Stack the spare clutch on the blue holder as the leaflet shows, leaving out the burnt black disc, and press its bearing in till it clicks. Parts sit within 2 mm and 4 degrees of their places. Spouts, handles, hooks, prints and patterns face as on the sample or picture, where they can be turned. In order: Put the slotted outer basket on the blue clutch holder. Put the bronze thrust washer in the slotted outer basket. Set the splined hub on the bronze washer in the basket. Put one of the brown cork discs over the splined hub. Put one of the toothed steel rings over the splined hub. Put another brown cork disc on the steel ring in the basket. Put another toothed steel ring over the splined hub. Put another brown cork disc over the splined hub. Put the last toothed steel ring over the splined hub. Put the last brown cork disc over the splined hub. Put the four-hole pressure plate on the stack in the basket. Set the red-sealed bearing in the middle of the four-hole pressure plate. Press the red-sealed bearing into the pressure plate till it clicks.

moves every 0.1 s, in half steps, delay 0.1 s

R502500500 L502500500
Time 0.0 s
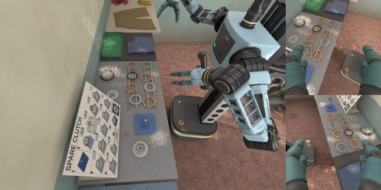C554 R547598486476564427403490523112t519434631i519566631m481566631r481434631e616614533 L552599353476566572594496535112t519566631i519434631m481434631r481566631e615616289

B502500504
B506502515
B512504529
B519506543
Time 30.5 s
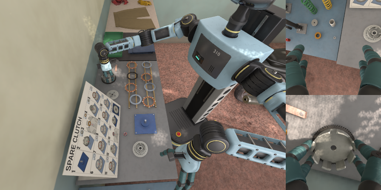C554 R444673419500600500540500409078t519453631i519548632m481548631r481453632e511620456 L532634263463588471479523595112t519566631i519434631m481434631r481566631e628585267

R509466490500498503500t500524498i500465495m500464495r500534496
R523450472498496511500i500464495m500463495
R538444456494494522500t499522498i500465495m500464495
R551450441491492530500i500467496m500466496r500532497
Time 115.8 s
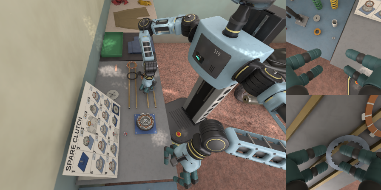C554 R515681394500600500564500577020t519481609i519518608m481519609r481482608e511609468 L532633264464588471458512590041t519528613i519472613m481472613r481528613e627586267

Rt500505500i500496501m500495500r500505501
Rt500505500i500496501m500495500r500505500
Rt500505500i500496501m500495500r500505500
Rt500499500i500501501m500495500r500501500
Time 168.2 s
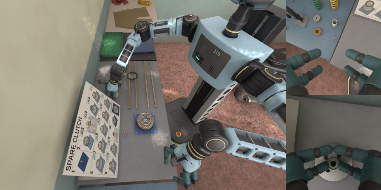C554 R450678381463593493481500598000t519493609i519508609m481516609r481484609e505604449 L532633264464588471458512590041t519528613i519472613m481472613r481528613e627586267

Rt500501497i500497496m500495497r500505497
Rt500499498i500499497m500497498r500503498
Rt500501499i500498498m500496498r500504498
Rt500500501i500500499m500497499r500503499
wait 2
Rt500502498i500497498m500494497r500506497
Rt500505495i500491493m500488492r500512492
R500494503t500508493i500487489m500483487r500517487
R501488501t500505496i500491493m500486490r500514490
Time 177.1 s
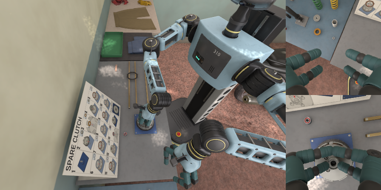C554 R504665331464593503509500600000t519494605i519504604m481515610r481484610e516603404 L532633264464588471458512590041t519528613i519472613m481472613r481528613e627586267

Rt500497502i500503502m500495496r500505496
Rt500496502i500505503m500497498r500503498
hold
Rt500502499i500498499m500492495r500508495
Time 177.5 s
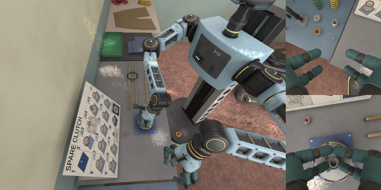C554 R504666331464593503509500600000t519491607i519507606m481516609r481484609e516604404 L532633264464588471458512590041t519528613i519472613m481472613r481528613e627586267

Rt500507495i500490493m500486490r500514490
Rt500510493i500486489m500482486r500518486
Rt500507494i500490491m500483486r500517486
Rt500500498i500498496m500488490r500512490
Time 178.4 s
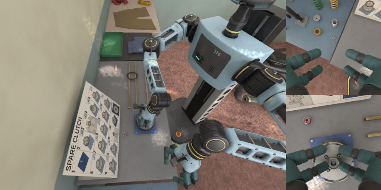C554 R504666331464593503509500600023t519479609i519519608m481518609r481482609e516603404 L532633264464588471458512590041t519528613i519472613m481472613r481528613e627586267

Ri500501500
R500496503t500501500
R502482504i500499500
R502466504
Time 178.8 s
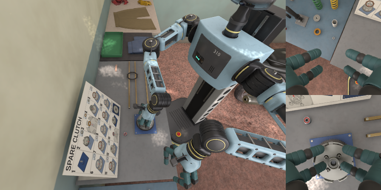C554 R504666331464593503509500600028t519478609i519522609m481521609r481479609e516603404 L532633264464588471458512590041t519528613i519472613m481472613r481528613e627586267

R501454501
R501454501t500501500i500499500
R501468501
R500484503
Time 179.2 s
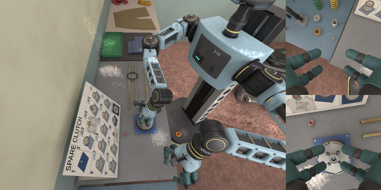C554 R504658331464593503509500600026t519479609i519521609m481521609r481479609e515600405 L532633264464588471458512590041t519528613i519472613m481472613r481528613e627586267

hold
hold
hold
R499478510 L484496518500504500500t500496497i500504497m500504497r500496497
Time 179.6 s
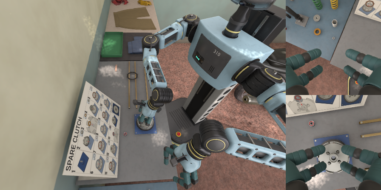C554 R504657331464593503509500600025t519479609i519521609m481521609r481479609e515599405 L532633264464588471458512590041t519528613i519472613m481472613r481528613e627586267

R494454522 L468496535501508501500t500491496i500508496m500509496r500491496
R480436546499500501500 L443496556503512503500i500508496m500509497
R468432568497500503500 L428498570503514503500t500500499i500501499m500502499r500499499
R457436588497500503500 L416502580504518504500t500495497i500508495m500508495r500492495e413486507
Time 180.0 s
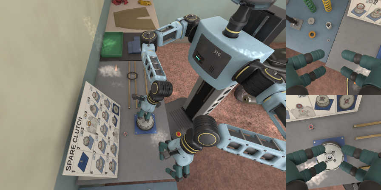C554 R502649335463593502509501600025t519479609i519521609m481521609r481479609e512596409 L525633270462589474462511592026t518521609i519478609m481479609r481521609e622585267

R452444600497500503500 L412506585506518503500t500497499i500504498m500504498r500496498e411488511
R451452607497500503500 L415514585506520503500t500494498i500509496m500508496r500492496e407490518
R450458611497500503500 L416524583506520503500t500501502i500499502m500498502r500502502
R449466613497500503500 L419536580504518504500
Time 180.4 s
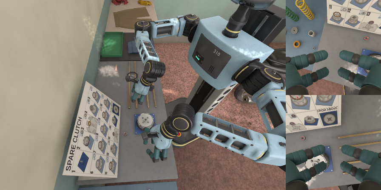C554 R493639353461592499508504600025t519479609i519521609m481521609r481479609e505592426 L509635285458589481473508596016t518517607i519485606m481485606r481515606e605583268

R449472613497498503500 L420548579506518505500
R447478614497500503500 L426562573506516505500
R447482614497500503500 L431572567504516504500
R446488616499500504500 L435580562504514504500
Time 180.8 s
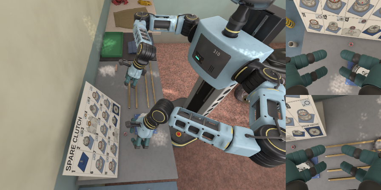C554 R483634373459591497507507599025t519479609i519521609m481521609r481479609e503590448 L494644299455589489483504599021t518519609i519481609m481481609r481519609e590585274

R446490616499500504500 L439584558504514504500
R447492614496500504500 L447582552503512503500
R447496614496500504500 L455574543503510503500
R449498613 L468562533503508503500
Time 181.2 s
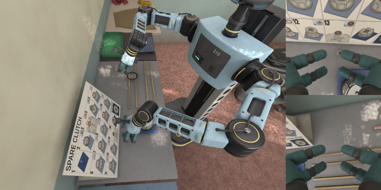C554 R473632394457590494507510599025t519479609i519521609m481521609r481479609e508590469 L483659309454589495491502600022t518519609i519481609m481481609r481519609e578593281

R448500610499500504500 L477548522
R454500601497500506500 L488528510
R459500590 L496512504
R468500574497500503500
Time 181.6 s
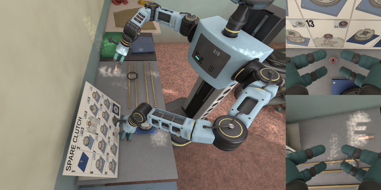C554 R464633413455589492506512599025t519479609i519521609m481521609r481479609e518590486 L478667313454589497494500600022t518519609i519481609m481481609r481519609e573598286

R474500555 L503500500500502500500
R484500532
hold
hold
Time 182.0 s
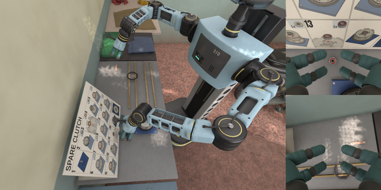C554 R459633423454588491506513599025t519479609i519521609m481521609r481479609e524590492 L478667314454589497495500600022t518519609i519481609m481481609r481519609e572598287

R503498500
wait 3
R503498497 L503498497
R504498496 L504498496
hold
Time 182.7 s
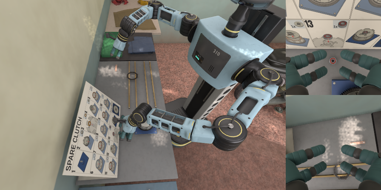C554 R459633423454588491506513599025t519479609i519521609m481521609r481479609e524590492 L478667313454589497495500600022t518519609i519481609m481481609r481519609e572598287

hold
hold
L496514499
L491530498
L489544498
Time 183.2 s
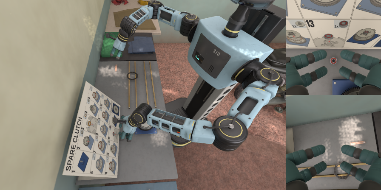C554 R459633422454588491506513599025t519479609i519521609m481521609r481479609e524590492 L478668313453588497495500600022t518519609i519481609m481481609r481519609e572598287

L489548501500500503500
L494542500
L499532501
L501518499
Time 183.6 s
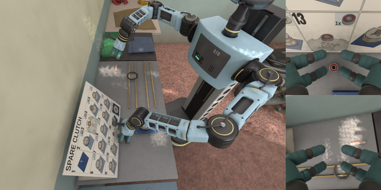C554 R459633422454588491506513599025t519479609i519521609m481521609r481479609e524590492 L476676313453588498495500600022t518519609i519481609m481481609r481519609e570603290

hold
hold
hold
L503498500t500495500i500505500m500505500r500495500
hold
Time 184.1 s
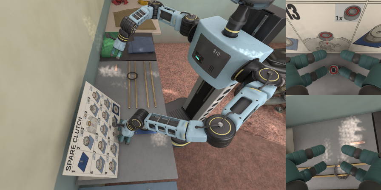C554 R459633422454588491506513599025t519479609i519521609m481521609r481479609e524590492 L476679313453588497495500600022t518519609i519481609m481481609r481519609e570604291

Lt500495500i500505500m500505500r500495500
Lt500495500i500505500m500505500r500495500
Lt500495500i500505500m500505500r500495500
Lt500495500i500505500m500499500r500501500
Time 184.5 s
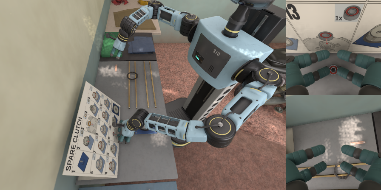C554 R459633422454588491506513599025t519479609i519521609m481521609r481479609e524590492 L476678313453588497495500600010t518513609i519487609m481486609r481514609e570604291

Lt500495500i500505500m500499500r500501500
Lt500495500i500505500
Lt500499500i500501500m500501500r500499500
Lt500499498i500501498m500503498r500497498
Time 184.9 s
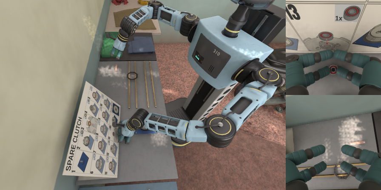C554 R459633422454588491506513599025t519479609i519521609m481521609r481479609e524590492 L476678313453588497495500600000t518507610i519493609m481487609r481514609e570604291

Lt500500498i500501498
Lt500497498i500504497m500506497r500494497
Lt500498500i500503499m500504499r500496499
Lt500499500i500502500
hold
Lt500499499
L501498499i500502499
L503484500
L506466503e502476491
L519440509
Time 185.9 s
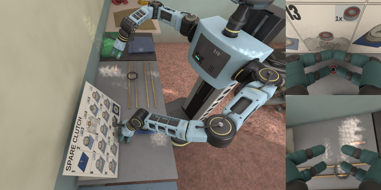C554 R459633422454588491506513599025t519479609i519521609m481521609r481479609e524591492 L476678313453588497495500600000t519506609i519493609m481487610r481513610e570604290

L533424517
L554422530
L571426541501502499500
L583436549
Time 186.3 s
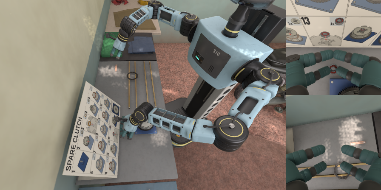C554 R459633422454588491506513599025t519479609i519521609m481521609r481479609e524591492 L481666316452588497495500600000t519506609i519493609m481487610r481513610e574596285

L589448551
L584470550500502497500
L576492545500504497500
L557516533t500499499i500501499
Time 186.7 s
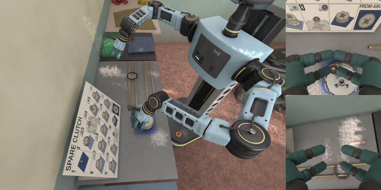C554 R459633422454588491506513599025t519479609i519521609m481521609r481479609e524591492 L496656325452588498496500600000t519506609i519493609m481487610r481513610e580591279

L539528522
L523524510
hold
L504502501
